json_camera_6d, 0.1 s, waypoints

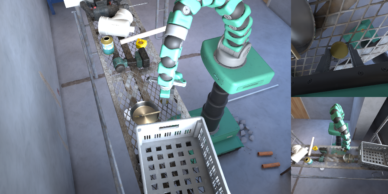R 100 15 1253, 1 59 81, 13 -80 58, 42. Camera 1055, -2 -59 -81
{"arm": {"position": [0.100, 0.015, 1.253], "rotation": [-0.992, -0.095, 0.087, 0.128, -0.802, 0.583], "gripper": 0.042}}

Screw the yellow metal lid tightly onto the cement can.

{"arm": {"position": [0.089, -0.021, 1.226], "rotation": [-0.992, -0.092, 0.083, 0.123, -0.802, 0.584], "gripper": 0.032}}
